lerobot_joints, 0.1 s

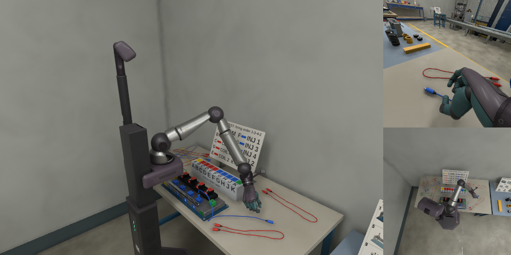R joints 20 69 -26 90 133 -31 -7, 375 -452 58, 22 -43 -87, -87 -49 2, 12, tips 17 28 107, 17 66 108, 6 43 74, -10 40 66, -22 39 60. Torso joints 805. Base. Camera -520 -1098 903, 56 77 -32, 80 -60 -4
{"j1.pos": 19.9, "j2.pos": 69.4, "j3.pos": -26.3, "j4.pos": 89.7, "j5.pos": 132.6, "j6.pos": -30.9, "j7.pos": -6.5, "grip.pos": 13, "thumb_x.pos": 17.0, "thumb_y.pos": 27.6, "thumb_z.pos": 106.7, "index_x.pos": 17.4, "index_y.pos": 66.3, "index_z.pos": 108.2, "middle_x.pos": 6.4, "middle_y.pos": 43.1, "middle_z.pos": 73.8, "ring_x.pos": -9.8, "ring_y.pos": 40.5, "ring_z.pos": 65.9, "little_x.pos": -21.7, "little_y.pos": 38.6, "little_z.pos": 59.6, "t1.pos": 804.9, "forward.pos": 0.0, "left.pos": 0.0, "turn_left.pos": 0.0}

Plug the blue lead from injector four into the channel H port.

{"j1.pos": 22.4, "j2.pos": 71.9, "j3.pos": -25.1, "j4.pos": 85.5, "j5.pos": 134.2, "j6.pos": -32.1, "j7.pos": -6.0, "grip.pos": 12, "thumb_x.pos": 17.0, "thumb_y.pos": 27.2, "thumb_z.pos": 107.0, "index_x.pos": 17.4, "index_y.pos": 66.3, "index_z.pos": 108.3, "middle_x.pos": 6.4, "middle_y.pos": 43.3, "middle_z.pos": 73.5, "ring_x.pos": -9.9, "ring_y.pos": 40.1, "ring_z.pos": 65.0, "little_x.pos": -21.6, "little_y.pos": 38.6, "little_z.pos": 59.6, "t1.pos": 804.9, "forward.pos": 0.0, "left.pos": 0.0, "turn_left.pos": 0.0}
